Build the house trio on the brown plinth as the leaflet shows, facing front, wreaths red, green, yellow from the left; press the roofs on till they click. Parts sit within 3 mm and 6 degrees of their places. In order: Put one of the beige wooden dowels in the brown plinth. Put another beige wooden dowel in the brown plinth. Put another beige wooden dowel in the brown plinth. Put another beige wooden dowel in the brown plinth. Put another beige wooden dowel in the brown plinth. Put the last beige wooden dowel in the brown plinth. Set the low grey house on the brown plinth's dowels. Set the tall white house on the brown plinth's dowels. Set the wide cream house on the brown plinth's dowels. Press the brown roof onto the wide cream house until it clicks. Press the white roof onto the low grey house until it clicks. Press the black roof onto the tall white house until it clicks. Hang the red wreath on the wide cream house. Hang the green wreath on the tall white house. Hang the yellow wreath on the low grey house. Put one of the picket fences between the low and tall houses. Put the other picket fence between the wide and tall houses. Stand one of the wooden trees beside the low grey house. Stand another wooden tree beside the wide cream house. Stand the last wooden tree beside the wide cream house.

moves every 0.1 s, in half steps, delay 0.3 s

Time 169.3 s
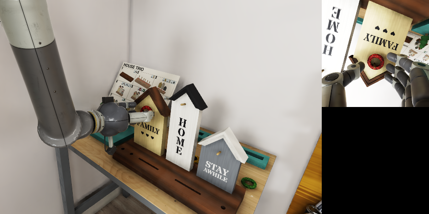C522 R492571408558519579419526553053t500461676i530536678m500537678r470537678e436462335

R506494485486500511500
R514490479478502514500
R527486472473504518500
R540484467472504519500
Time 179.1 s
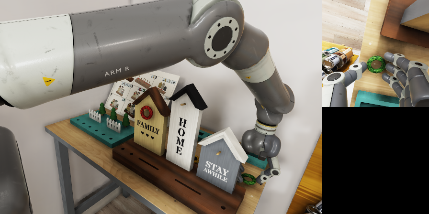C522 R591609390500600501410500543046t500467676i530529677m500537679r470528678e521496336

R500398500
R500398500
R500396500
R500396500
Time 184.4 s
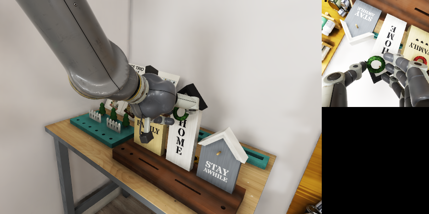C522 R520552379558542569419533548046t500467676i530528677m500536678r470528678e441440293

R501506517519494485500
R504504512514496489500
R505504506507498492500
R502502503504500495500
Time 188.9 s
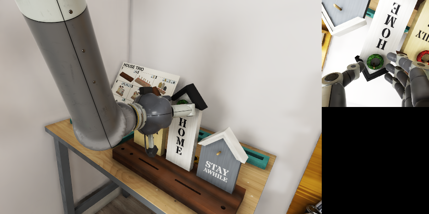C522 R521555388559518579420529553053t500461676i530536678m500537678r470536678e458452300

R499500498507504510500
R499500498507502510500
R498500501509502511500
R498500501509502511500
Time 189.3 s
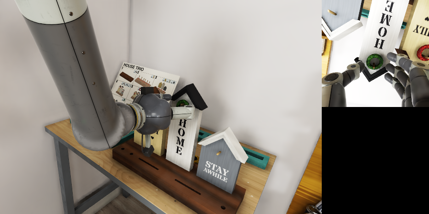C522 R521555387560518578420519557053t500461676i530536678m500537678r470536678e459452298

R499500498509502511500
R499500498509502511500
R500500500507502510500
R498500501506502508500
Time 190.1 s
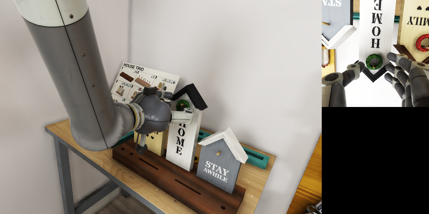C522 R521555388560517579420500560053t500461676i530536678m500537678r470536678e461453296

Rt500508500i500491500m500491500r500492500
Rt500512500i500487500m500487500r500489500
Rt500512500i500487500m500487500r500489500
Rt500512500i500487500m500487500r500489500
Rt500512500i500493500m500488500r500489500
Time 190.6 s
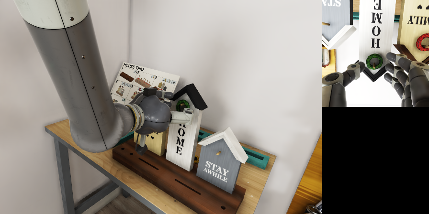C522 R521555388560517578420500560041t500466676i530530678m500531678r470531678e461453296

Rt500510500i500494500m500494500r500490500
Rt500505500i500495499m500495499r500495500
Ri500498499r500499500
Rt500502499i500497499m500497499r500499500
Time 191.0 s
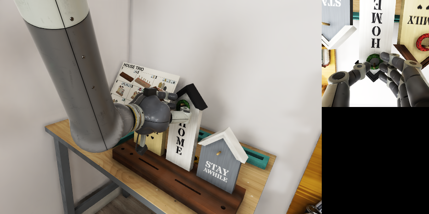C522 R521555388560517578420500560014t500479676i530518678m500517679r470518678e461453296

Ri500499500m500499500
Rt500502499
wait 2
Rt500501500
R501500502
R502500503
R504500505t500501500
R502500503
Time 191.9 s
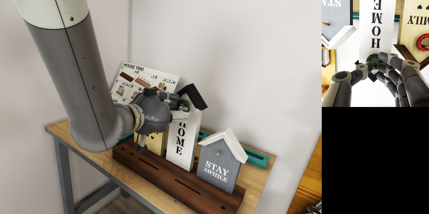C522 R521555388560517578420500560008t500483675i530515678m500515678r470515678e461453296

R502500503t500498501
R502500503t500501500i500499500m500499500r500499500
R502500503t500499501m500500501
R501500502m500500501
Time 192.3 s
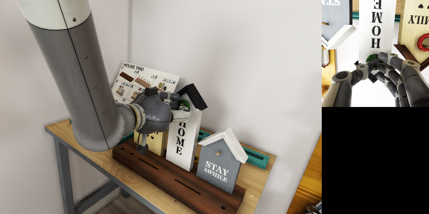C522 R522555388560517578420500560007t500484675i530515678m500515678r470515678e462454297

R499500498m500501500
R493498490m500500499
R488496484
R490496487
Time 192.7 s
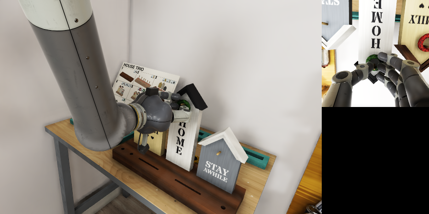C522 R522555389560517578420500560008t500483676i530514678m500515679r470515678e462454297

hold
hold
R496498495
R490496487500500503500
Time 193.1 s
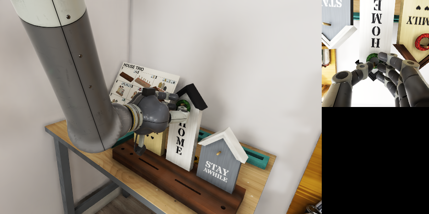C522 R520554386560517578420500560008t500483676i530514678m500515678r470515678e461453296

R488496484498502504500
R485494484496504508500
R480488480493506513500
R473480475492508519500
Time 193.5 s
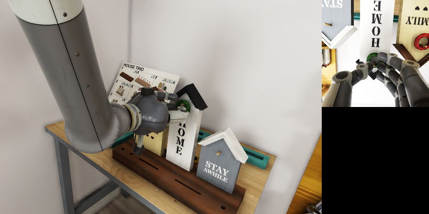C522 R519554385560518578420500561008t500483676i530514678m500515678r470515678e459451295

R462470471488510524500
R454464467486512528500
R450458465486514531500
R452456467484514532500
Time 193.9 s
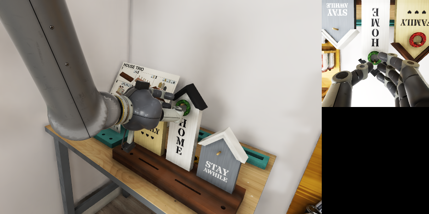C522 R514551380561529574424494565008t500483676i530514678m500515678r470514678e445441290

R454458470484512532500
R455460471486512531500t500496500i500505500m500504500r500505500
R466468478488510524500t500488500i500513500m500513500r500513500
R475476487490508520500t500480500i500520500m500520500r500520500
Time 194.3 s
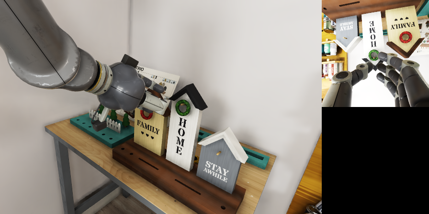C522 R502542371558552563435484574009t500483676i530514678m500515678r470514678e419430281

R481482489491508517500t500477499i500521500m500522500r500521500
R480480487489510519500i500517500m500516500r500516500
R473476485487512523500t500490500
R470474488485514527500m500504500
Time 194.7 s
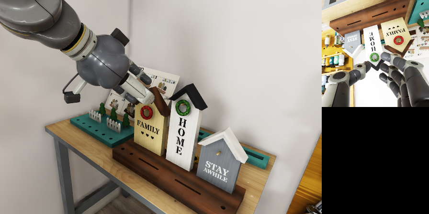C522 R496536367553565554443480580042t500466676i530532678m500532678r470532678e405428275

R473476491482514529500
R476480495482516529500t500499500r500501500
R480484500482516529500
R482488503481516527500
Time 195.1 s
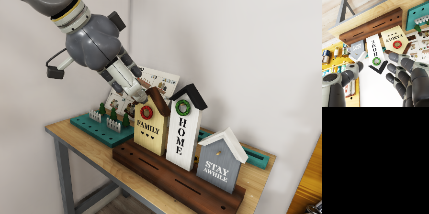C522 R490532364546578543454479586060t500457676i530541678m500541678r470541678e399428273

R486490508481516527500
R490492513481516527500
R494494515482516529500
R497496515483516528500e560512539
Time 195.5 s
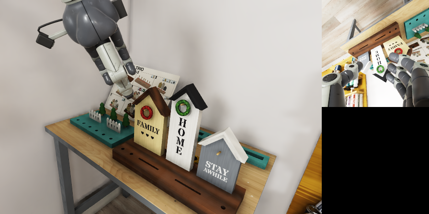C522 R485529363532591527468484593061t500456676i530542678m500541678r470541678e405428276

R498498517482514526500
R499500518484512525500
R505502514487512520500
R506504508491508514500
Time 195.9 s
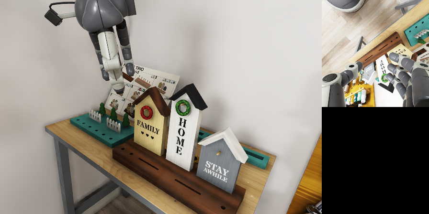C522 R483528366515598511483491598062t500456676i530542678m500541678r470541678e417430284

R502502503496506511500
R501500502498504507500
R503500500
hold
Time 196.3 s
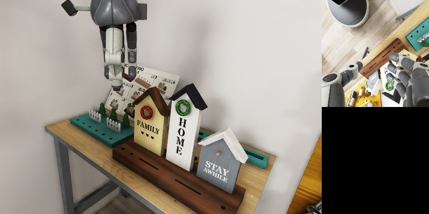C522 R483528368502600502491498600062t500456676i530542678m500541678r470541678e426433289

hold
hold
B504500500
B513500500
B525500500
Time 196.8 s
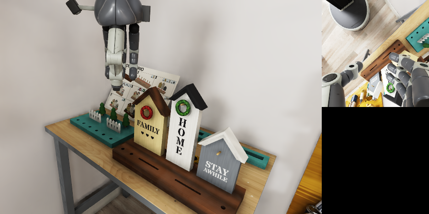C522 R483528368500600501492499600062t500456676i530542678m500541678r470541678e427434290

B536500500
B545500500
B553500500
B559500500
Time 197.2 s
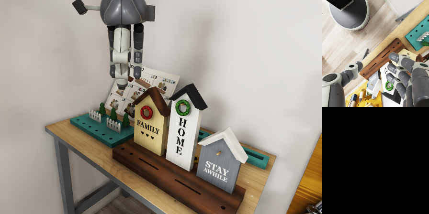C522 R489528373500600502492498600062t500456676i530542678m500541678r470541678e435434296

B563500500
B565500500
B565500499
B563500499
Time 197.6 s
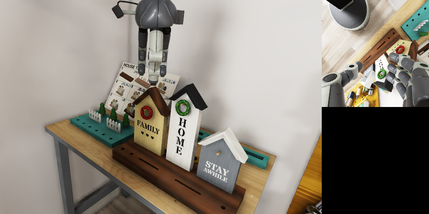C522 R508528388500600502492498600062t500456676i530542678m500541678r470541678e455434312

B560500500
B553500500
B546500500
B536500500
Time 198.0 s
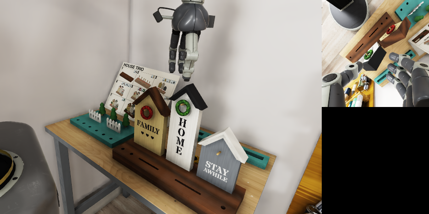C522 R531528405500600501492499600062t500456676i530542678m500541678r470541678e476434329

B526500500
B515500500
hold
hold
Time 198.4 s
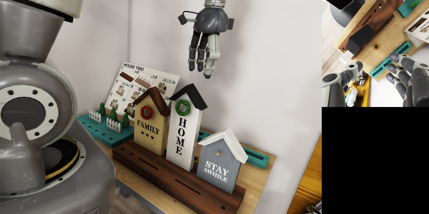C522 R545528417500600501492499600062t500456676i530542678m500541678r470541678e490434339

hold
hold
hold
hold
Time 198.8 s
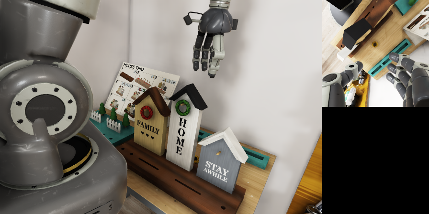C522 R547528418500600501492499600062t500456676i530542678m500541678r470541678e491434340

R499508498
R500520500
R499536498
R498550497
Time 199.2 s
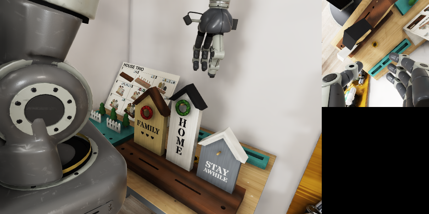C522 R547528418500600502492498600062t500456676i530542678m500541678r470541678e491434340

R498570497
R500586497
R506594501501500502500
R511598504
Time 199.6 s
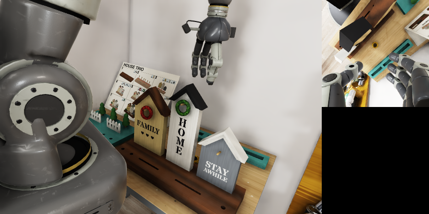C522 R547537418500600501492499600062t500456676i530542678m500541678r470541678e493435342

R518598507501500502500
R519598508500502503500
R519598508
R516598508
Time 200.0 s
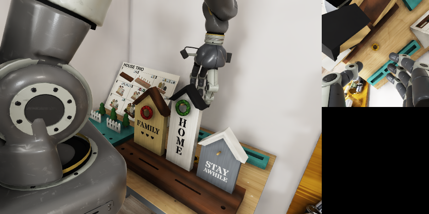C522 R548559418499600501492499600062t500456676i530542678m500541678r470541678e502440348

R509598505
R501598502
R490596497500498497500
R482588493501498494500
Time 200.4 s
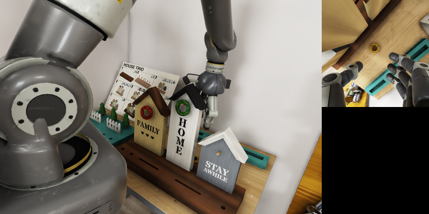C522 R552580420497600501493499600062t500456676i530542678m500541678r470541678e513450357

R481572492
R483556491
R491536495
R495522496502500499500
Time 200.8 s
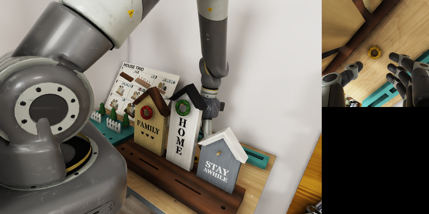C522 R549601419499600500492500600062t500456676i530542678m500541678r470541678e518457364

R497510500
hold
hold
hold
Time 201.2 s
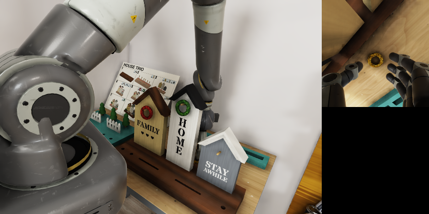C522 R547608418500600501492499600062t500456676i530542678m500541678r470541678e519460366

R501508502
R501518502
R500528503
R501534504
R500530503
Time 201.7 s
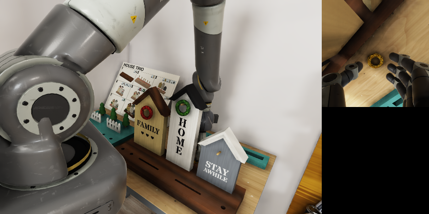C522 R547610418500600501492499600062t500456676i530542678m500541678r470541678e520461367

R500522500
hold
hold
R500506500t500508500i500492500m500492500r500492500
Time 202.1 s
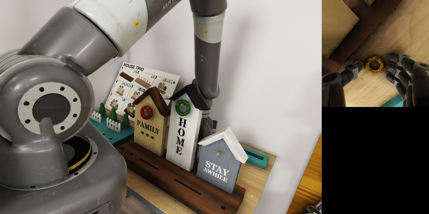C522 R547616419499600501492499600062t500456676i530542678m500541678r470541678e522465370

Rt500512500i500488500m500488500r500488500
Rt500501500i500500501m500500501r500500501
Rt500505499i500499500m500499500r500499500
Rt500508498i500499499m500499499r500499499
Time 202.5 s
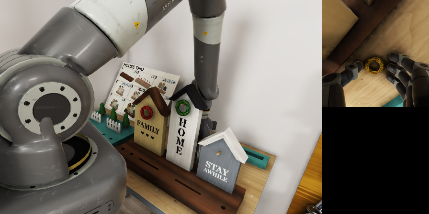C522 R547616419500600501492499600057t500458676i530539678m500538678r470539678e521465371

Rt500511498i500496499m500496499r500496499
hold
Rt500507500
Rt500506499m500495499
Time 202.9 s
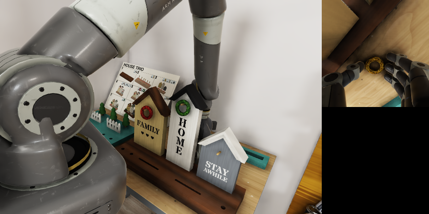C522 R548616419500600501492499600049t500462675i530534678m500535678r470534678e522465370

Rt500506499i500499500r500499500
Rt500507499m500494499
R500502500
R500494500
R498482501
R500468500i500499500m500492499r500499500
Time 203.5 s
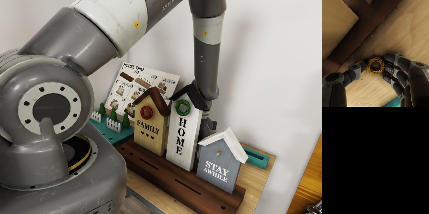C522 R548616419500600501492499600047t500465675i530531677m500535678r470531677e522465370

R500454500
R500440500
R500424500
R500410500
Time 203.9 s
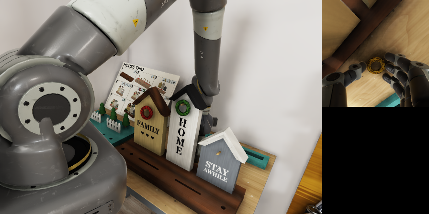C522 R547610419500600501492499600047t500466675i530530677m500536678r470530677e520461367

R502402499
R500398500
R500396500
R500396500
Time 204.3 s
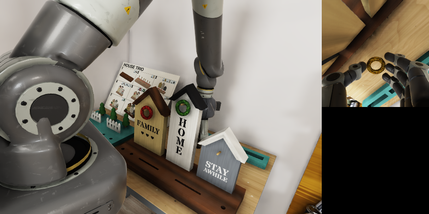C522 R548591419500600502492498600047t500466675i530530677m500536678r470530677e513450359

R500398500i500499500m500490498r500499500
R500398500
R501398502
R501396502
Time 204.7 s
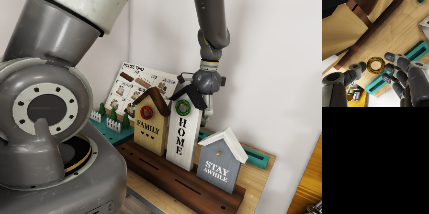C522 R547568419500600502492498600047t500466675i530530677m500536678r470530677e503441350

R500398500
R500402500
R500414500
R503430500
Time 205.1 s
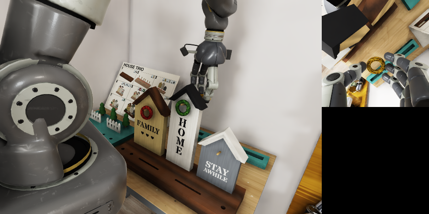C522 R547545419500600502492498600047t500466675i530529677m500536678r470529677e495436344

R503448500
R501466502
R500482500
hold
